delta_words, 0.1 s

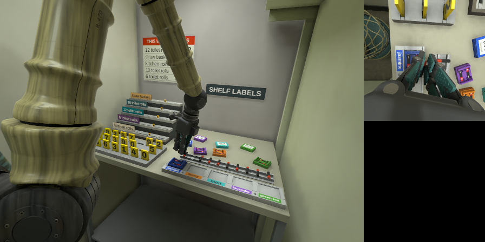R 7 327 647, -21 97 16, 62 0 79, 9. Camera 1249, 1 30 95, 100 -4 0

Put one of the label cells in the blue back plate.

R left 8 down 6 near 7 ccw 9 close 9
